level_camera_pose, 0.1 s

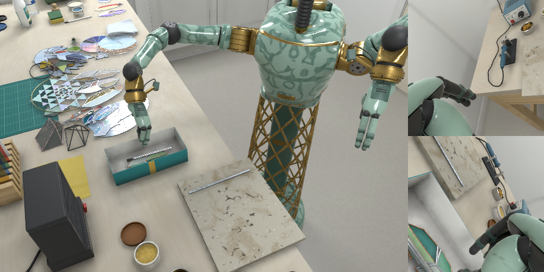R -204 700 702, -22 97 -10, 42 0 -91, 13, tips 13 21 104, 13 57 105, 5 37 62. L 344 524 545, 0 100 0, 36 0 93, 81, tips 13 10 103, 18 -89 104, 3 -89 105. Camera 791, -2 70 71, 100 3 0
R449675426478597490542500409013t500500500i500500500m500500500 L586631386500600500536500593081t500500500i500500500m500500500

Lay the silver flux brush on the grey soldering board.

R451679427475596489539500408013
